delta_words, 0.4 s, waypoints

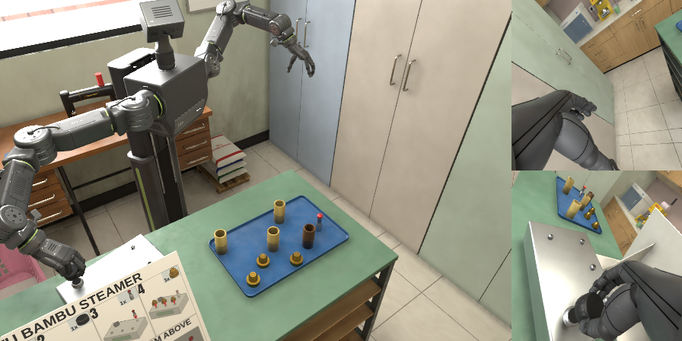R -492 792 597, 0 100 0, 99 0 -12, 32, tips 11 14 104, 20 58 105, 4 59 105, -9 36 47, -19 35 42. L 170 634 1458, 0 100 0, -89 0 45, 81, tips 13 10 103, 18 -89 104, 3 -90 105, -11 -90 102, -24 -88 86. Base. Camera 929, -1 62 79, 100 2 0

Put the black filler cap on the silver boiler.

R down 10 away 2 tipnear 3 tipright 2 close 15t503526493i498487496m500487495r500500500l500500500 L right 1 B500500500
